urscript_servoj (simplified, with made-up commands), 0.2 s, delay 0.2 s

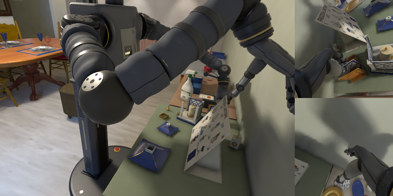R joints 75 43 -47 102 55 -98 42, 593 -228 435, 0 0 -100, 100 0 0, 96, tips 15 -12 123, 21 106 124, 4 106 125, -13 107 122, -28 104 102. L joints 60 58 -82 74 118 -52 -75, 536 319 106, 0 0 -100, -30 95 0, 0, tips 15 -39 124, 24 -52 124, 6 -52 125, -10 -40 60, -21 -40 55. Torso joints 667. Base. Camera 482 -662 607, -33 82 -47, 91 40 6
right: servoj([1.3046, 0.7467, -0.8219, 1.7793, 0.9660, -1.7143, 0.7387])
right: rq_move(0)
right: set_thumb([0.015, -0.012, 0.123])
right: set_index([0.021, 0.106, 0.124])
right: set_middle([0.004, 0.106, 0.125])
right: set_ring([-0.013, 0.107, 0.122])
right: set_little([-0.028, 0.104, 0.102])
left: servoj([1.0464, 1.0037, -1.4388, 1.2961, 2.0580, -0.9073, -1.3061])
left: rq_move(255)
left: set_thumb([0.015, -0.039, 0.124])
left: set_index([0.024, -0.052, 0.124])
left: set_middle([0.006, -0.052, 0.125])
left: set_ring([-0.010, -0.040, 0.060])
left: set_little([-0.021, -0.040, 0.055])
set_torso([0.667])
set_base([0.000, 0.000, 0.0000])

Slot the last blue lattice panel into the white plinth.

right: servoj([1.3041, 0.7473, -0.8216, 1.7802, 0.9661, -1.7141, 0.7389])
left: servoj([1.1490, 1.1002, -1.4214, 1.4673, 2.0220, -0.9916, -1.1809])
left: set_thumb([0.016, -0.054, 0.118])
left: set_index([0.022, -0.045, 0.122])
left: set_middle([0.005, -0.043, 0.121])
left: set_ring([-0.010, -0.041, 0.058])
left: set_little([-0.021, -0.041, 0.053])
set_base([0.000, 0.000, 0.0001])
